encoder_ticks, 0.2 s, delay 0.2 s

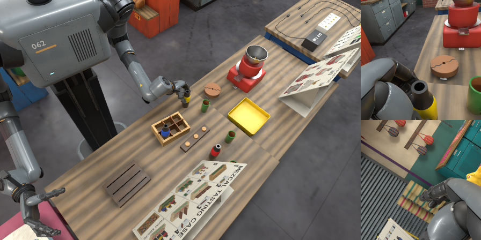R joints -30 12 1 101 -32 33 138, 459 -284 218, 60 79 14, 80 -60 0, 96, tips 17 -13 122, 29 106 123, 6 107 125, -18 107 121. L joints -35 12 -14 119 -39 -94 145, 283 408 77, 37 27 -89, 59 -81 0, 33, tips 16 -21 124, 26 -71 125, 6 -70 125, -13 -41 66. Torso joints 818. Camera 748 -98 979, -35 38 -86, 63 78 8
1708,2189,2060,3197,1687,2427,3619,96,17,-13,122,29,106,123,6,107,125,-18,107,121,1651,2180,1888,3396,1606,984,3696,33,16,-21,124,26,-71,125,6,-70,125,-13,-41,66,818

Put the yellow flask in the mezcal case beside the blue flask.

1708,2189,2060,3197,1687,2427,3619,96,17,-13,122,29,106,124,6,107,125,-18,107,121,1651,2180,1888,3396,1606,984,3696,16,19,-43,118,25,-60,122,6,-59,121,-13,-41,63,818
